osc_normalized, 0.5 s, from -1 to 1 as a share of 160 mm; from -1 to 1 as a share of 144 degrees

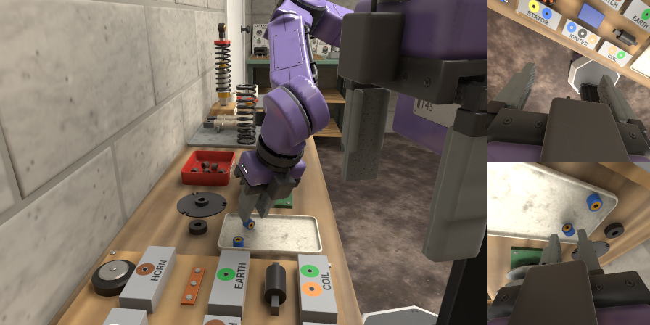R 484 8 46, 20 -35 -91, 95 31 9, 27. L 451 329 241, 0 0 -100, 0 -100 0, 94. Base. Camera 592 517 352, -16 -91 -38, -98 18 -1

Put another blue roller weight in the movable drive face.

[0.011, -0.038, 0.010, 0.128, -0.022, -0.337, 0.43, 0.000, 0.000, 0.000, 0.000, 0.000, 0.000, -1.00, 0.000, 0.000, 0.000]
